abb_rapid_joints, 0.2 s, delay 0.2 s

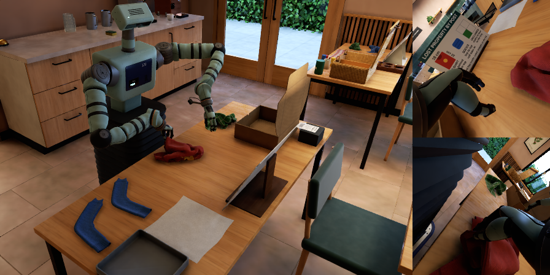R joints 43 41 -70 126 60 -67 26, 280 -8 64, 0 0 -100, 17 99 0, 0, tips 11 34 106, 18 42 106, 4 43 106. L joints 86 64 -102 124 47 -55 97, 449 143 132, 0 0 -100, -91 41 0, 43, tips 13 -12 104, 18 -67 105, 3 -67 105. Torso joints 252. Base. Camera 1300 -1157 968, -48 72 -50, 82 57 2
T_ROB_R: MoveAbsJ [42.9,40.9,-70.2,126.3,60.0,-66.8,26.5], vmax, fine, tool0;
T_ROB_R: g_MoveTo 0.0;
T_ROB_R: Set_thumb [11.3,33.7,105.6];
T_ROB_R: Set_index [18.5,42.1,105.5];
T_ROB_R: Set_middle [3.6,42.9,106.0];
T_ROB_L: MoveAbsJ [85.5,64.1,-101.6,123.8,47.3,-55.2,96.6], vmax, fine, tool0;
T_ROB_L: g_MoveTo 43.1;
T_ROB_L: Set_thumb [12.9,-11.5,104.3];
T_ROB_L: Set_index [17.9,-67.1,105.3];
T_ROB_L: Set_middle [3.2,-67.3,105.5];
Set_torso [252.1];
Set_base [0.0,0.0,0.0];

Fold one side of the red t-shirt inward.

T_ROB_R: MoveAbsJ [45.9,46.5,-67.3,130.5,65.5,-67.4,28.1], vmax, fine, tool0;
T_ROB_R: g_MoveTo 0.4;
T_ROB_R: Set_thumb [18.0,73.1,82.9];
T_ROB_R: Set_index [14.4,16.1,90.5];
T_ROB_R: Set_middle [4.3,29.9,98.3];
T_ROB_L: g_MoveTo 43.0;
T_ROB_L: Set_thumb [12.9,-11.8,104.2];
T_ROB_L: Set_index [17.9,-66.9,105.3];
T_ROB_L: Set_middle [3.2,-67.8,105.1];
Set_base [0.0,-0.1,0.0];
